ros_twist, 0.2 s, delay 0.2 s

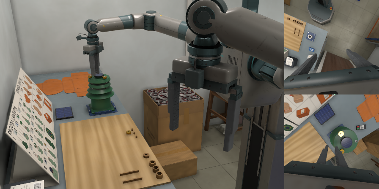R 590 -612 263, 0 -1 -100, -67 -75 0, 29. L 477 477 438, 0 0 -100, -54 84 0, 128. Base. Camera 748 1001 770, -24 -90 -38, -96 27 -2

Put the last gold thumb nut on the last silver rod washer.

right_twist: {linear: {x: -0.074, y: 0.185, z: -0.131}, angular: {x: 0.00, y: -0.01, z: 0.55}}
right_gripper: {position: 0.032}
left_twist: {linear: {x: 0.000, y: 0.000, z: 0.000}, angular: {x: 0.00, y: 0.00, z: 0.00}}
left_gripper: {position: 0.128}
cmd_vel: {linear: {x: 0.000, y: 0.000}, angular: {z: 0.00}}
